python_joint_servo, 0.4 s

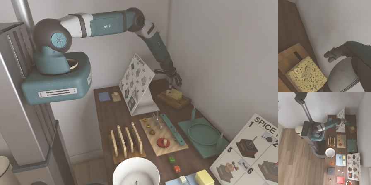R joints -29 81 63 -2 -9, 665 345 879, 7 -7 -100, 81 59 1, 96, tips 15 -12 123, 24 106 124, 6 105 126. Torso joints 848. Base. Camera 199 -633 1456, 19 85 -50, 97 -23 -2
arm.servo_j([-0.504, 1.409, 1.098, -0.028, -0.161])
arm.gripper.move(0.096)
arm.move_thumb(0.015, -0.012, 0.123)
arm.move_index(0.024, 0.106, 0.124)
arm.move_middle(0.006, 0.105, 0.126)
torso.move(0.848)
base.move(0.000, 0.000, 0.000)

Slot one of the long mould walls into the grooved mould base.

arm.servo_j([-0.480, 1.290, 1.246, -0.054, -0.155])
arm.move_middle(0.006, 0.106, 0.126)
